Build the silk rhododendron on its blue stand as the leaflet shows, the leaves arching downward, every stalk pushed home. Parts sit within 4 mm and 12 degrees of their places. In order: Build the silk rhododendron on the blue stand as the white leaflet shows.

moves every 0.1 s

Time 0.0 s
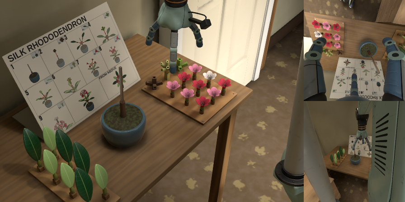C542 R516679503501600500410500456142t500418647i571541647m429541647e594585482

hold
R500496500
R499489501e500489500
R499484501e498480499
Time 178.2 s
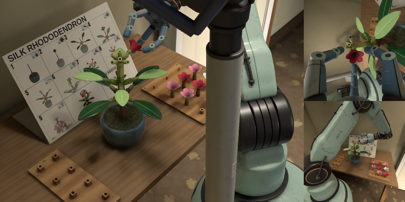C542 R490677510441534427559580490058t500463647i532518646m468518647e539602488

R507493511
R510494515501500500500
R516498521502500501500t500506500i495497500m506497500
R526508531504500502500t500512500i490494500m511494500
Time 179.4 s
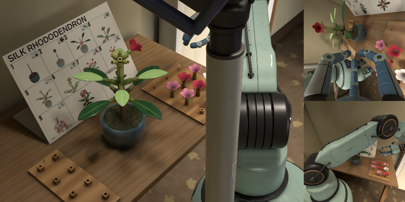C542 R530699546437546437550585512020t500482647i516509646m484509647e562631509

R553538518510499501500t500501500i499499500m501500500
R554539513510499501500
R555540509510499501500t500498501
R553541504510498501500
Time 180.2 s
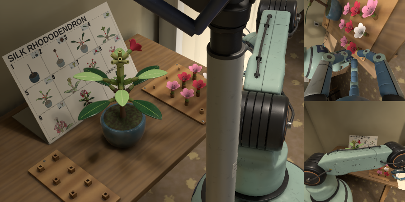C542 R571734551437558449546581536018t500483647i515508646m486508647e584657511

R499509495
R498502498
R499501499
hold
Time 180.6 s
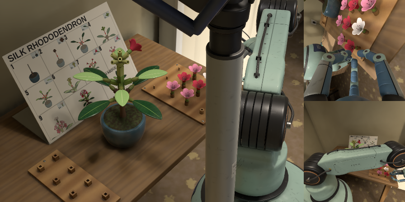C542 R571737550438560449547580537018t500483647i515508646m486508647e584656511

hold
hold
R496503497501501501500
R493507494501502501500
R492507493
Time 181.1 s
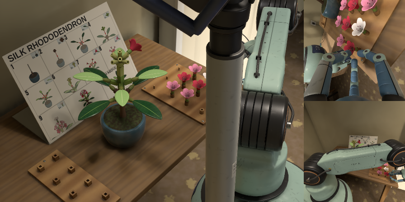C542 R569739548437560451547580537018t500483647i515508646m486508647e584654511

R492506494500501500500
R494505495
R496502496
R498500498
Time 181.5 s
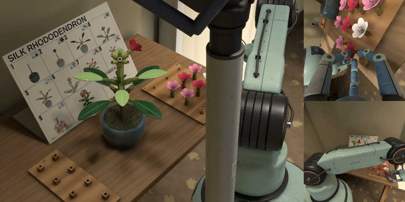C542 R566740546436559451547580537018t500483647i515508646m486508647e582652511

hold
hold
Rt500505500i496498500m504497500
hold
Rt500505500i496498500m505497500
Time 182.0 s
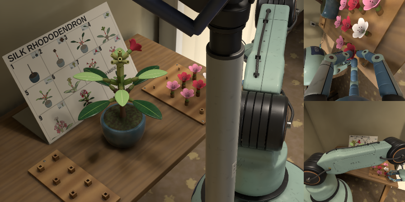C542 R566740546436560451547580537010t500487647i512507647m489506647e582651511

Rt500505500i496498500m505497500
Rt500505500i496498500m505497500
Rt500505500i496498500m505497500
Rt500502499i499499499m502499499
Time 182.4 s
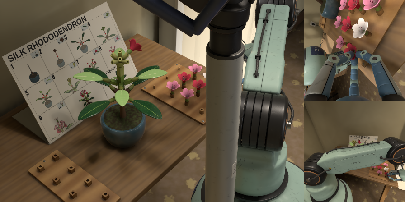C542 R566740546436560451547580537003t500490648i509506647m492504648e582651511

Rt500506496i494496496m507496495
Rt500510494i489493492m512492491
Rt500513493i486491491m515490490
Rm513491491
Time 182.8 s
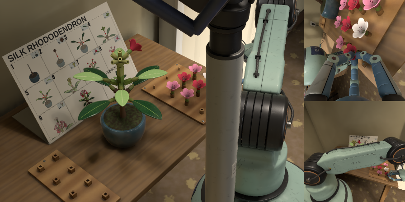C542 R566740546436560451547580537000t500492646i507505645m494504646e582651511

hold
Ri489491492
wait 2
R500493500
R500486500
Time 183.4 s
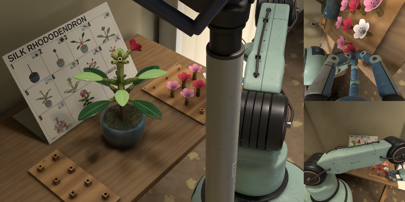C542 R566739546436559451547580537000t500492646i507505645m494504646e582650511

R499481501
R496479501499500499500m512490491
R483473504495501495500
R469467508492502492500
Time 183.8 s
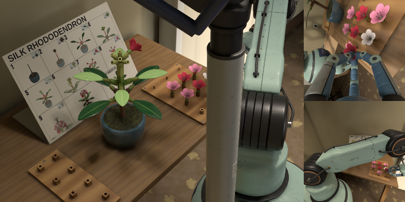C542 R561728547439560449551579533000t500492646i507505645m494504646e579643510

R454465510489503488500
R446466509487504485500i490490493
R441468506487504484500
R440469503488504484500
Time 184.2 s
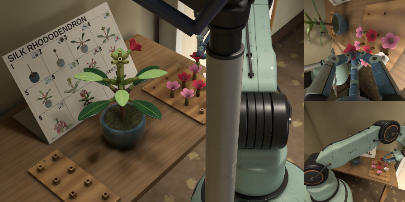C542 R538713550450563441570570516000t500492646i507504645m494504646e563635510

R440470499489505484500
R439470496490505483500
R439469492491505482500
R441470488492506482500m511489491
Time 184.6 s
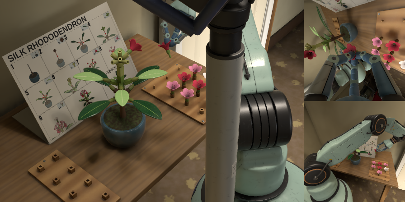C542 R515702548462566435585552503000t500492646i507504645m494504646e546629507

R443470485493506483500
R443470482494506483500
R443469478495507482500
R445469475496507482500
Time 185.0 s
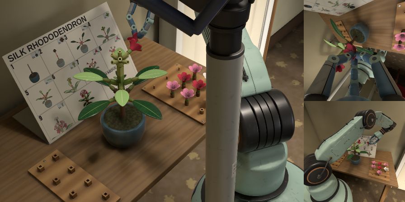C542 R488687539476569432597524490000t500491647i507504645m494503646e530624501

R448469471496507483500
R450469467497508483500
R456471463498507484500
R464474460499506485500t500513492i491490493
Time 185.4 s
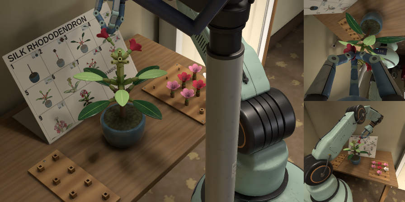C542 R468674523487572432598498480000t500491647i507504645m494503646e518617492

R481484464499505488500
R498493472499503493500
R505499484499501497500
R505501494t500513493m510489492
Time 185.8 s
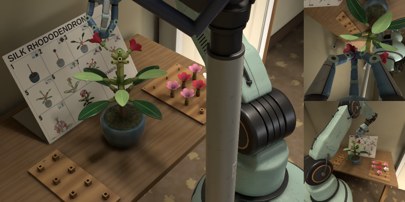C542 R466671513492572432596488476000t500491646i507504645m494503646e516608484

R502502498
hold
R501500500
hold
